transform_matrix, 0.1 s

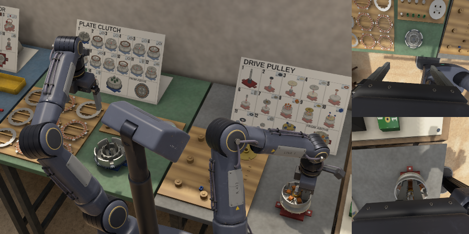R 388 -357 102, 0 0 -100, -100 -3 0, 12. L 323 391 357, 0 0 -100, 0 -100 0, 110. Base. Camera -654 -397 1432, 65 30 -70, 37 -93 -6
right matrix: 0.030 -1.000 0.000 0.388 -1.000 -0.030 -0.002 -0.357 0.002 0.000 -1.000 0.102; gripper: 0.012
left matrix: 1.000 0.000 -0.002 0.323 0.000 -1.000 0.000 0.391 -0.002 0.000 -1.000 0.357; gripper: 0.110
base: 0.000 0.000 0.000

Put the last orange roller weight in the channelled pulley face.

right matrix: 0.029 -1.000 0.000 0.388 -1.000 -0.029 -0.001 -0.357 0.001 0.000 -1.000 0.103; gripper: 0.022
left matrix: 1.000 0.000 -0.001 0.322 0.000 -1.000 0.001 0.391 -0.001 -0.001 -1.000 0.357
